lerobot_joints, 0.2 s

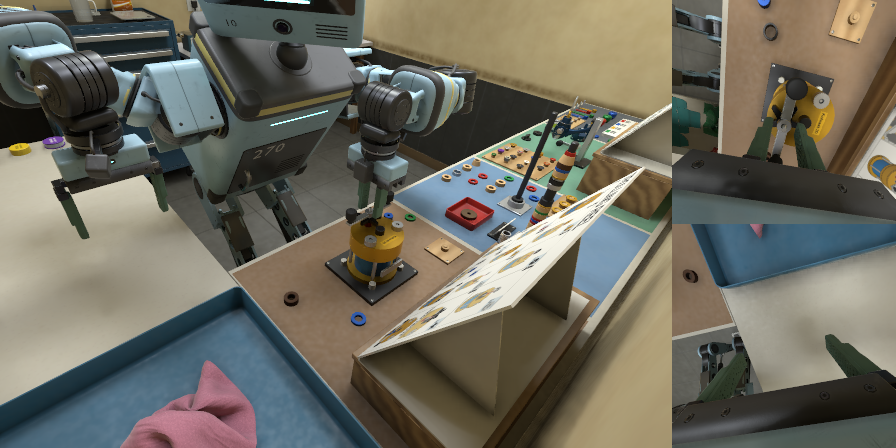R joints 68 128 -22 131 125 -82 20, 295 -439 210, 0 0 -100, 0 -100 0, 110. L joints 135 7 -85 91 -79 96 -5, 467 -37 159, 0 0 -100, 100 1 0, 31. Torso joints 289. Base. Camera 862 -513 577, -57 55 -61, 66 75 6
{"right_j1.pos": 68.0, "right_j2.pos": 128.2, "right_j3.pos": -22.0, "right_j4.pos": 130.8, "right_j5.pos": 124.7, "right_j6.pos": -82.2, "right_j7.pos": 20.0, "right_grip.pos": 100, "left_j1.pos": 135.1, "left_j2.pos": 7.1, "left_j3.pos": -84.8, "left_j4.pos": 91.0, "left_j5.pos": -79.3, "left_j6.pos": 96.4, "left_j7.pos": -4.7, "left_grip.pos": 28, "t1.pos": 288.8, "forward.pos": 0.0, "left.pos": 0.0, "turn_left.pos": 0.0}

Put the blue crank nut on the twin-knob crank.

{"right_j1.pos": 68.0, "right_j2.pos": 128.2, "right_j3.pos": -22.0, "right_j4.pos": 130.8, "right_j5.pos": 124.7, "right_j6.pos": -82.2, "right_j7.pos": 20.0, "right_grip.pos": 100, "left_j1.pos": 136.9, "left_j2.pos": 7.7, "left_j3.pos": -83.3, "left_j4.pos": 90.9, "left_j5.pos": -77.3, "left_j6.pos": 98.3, "left_j7.pos": -3.8, "left_grip.pos": 28, "t1.pos": 288.8, "forward.pos": 0.0, "left.pos": 0.2, "turn_left.pos": 0.0}
